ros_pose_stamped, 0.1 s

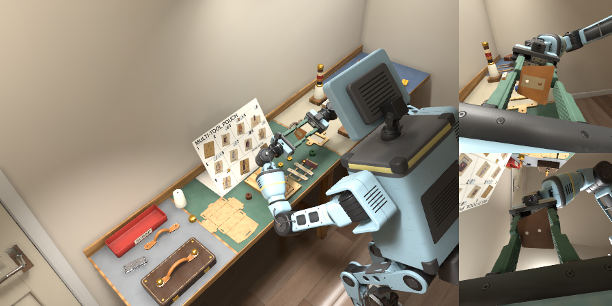R 536 -19 1009, 3 100 0, -94 2 -33, 48. L 538 10 1006, -5 -100 1, -95 4 -32, 58. Base. Camera -365 1059 2213, 59 -43 -68, -66 -74 -11
right_pose: {position: {x: 0.5362, y: -0.0193, z: 1.0087}, orientation: {x: -0.574, y: 0.416, z: 0.399, w: 0.582}}
right_gripper: {position: 0.0484}
left_pose: {position: {x: 0.5381, y: 0.0098, z: 1.0058}, orientation: {x: 0.398, y: -0.581, z: 0.566, w: 0.428}}
left_gripper: {position: 0.0581}
base: {forward: 0.0000, left: 0.0000, turn_left: 0.000}

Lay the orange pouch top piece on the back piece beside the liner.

right_pose: {position: {x: 0.5361, y: -0.0193, z: 1.0087}, orientation: {x: -0.574, y: 0.416, z: 0.399, w: 0.582}}
right_gripper: {position: 0.0426}
left_pose: {position: {x: 0.5380, y: 0.0101, z: 1.0058}, orientation: {x: 0.398, y: -0.581, z: 0.566, w: 0.428}}
left_gripper: {position: 0.0441}
base: {forward: 0.0001, left: -0.0001, turn_left: 0.000}
